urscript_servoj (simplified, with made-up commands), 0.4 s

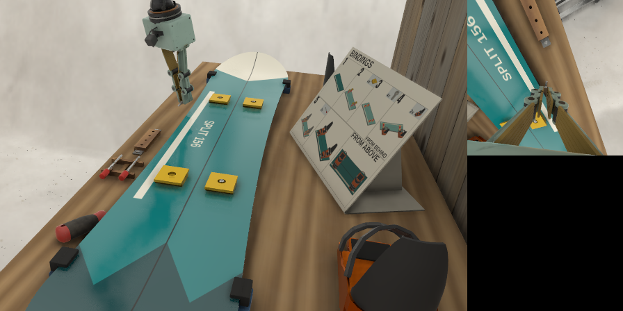R joints 64 39 98 9 29 142, 434 -780 46, 18 -18 -97, 57 82 -5, 9. Torso joints 20. Base. Camera -772 -1078 483, 88 10 -46, 14 -99 7
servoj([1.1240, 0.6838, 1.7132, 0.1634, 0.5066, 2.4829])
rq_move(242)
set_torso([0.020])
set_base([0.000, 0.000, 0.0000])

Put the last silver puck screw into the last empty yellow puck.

servoj([1.2073, 0.5918, 1.9395, 0.4502, 0.1540, 2.5050])
rq_move(255)
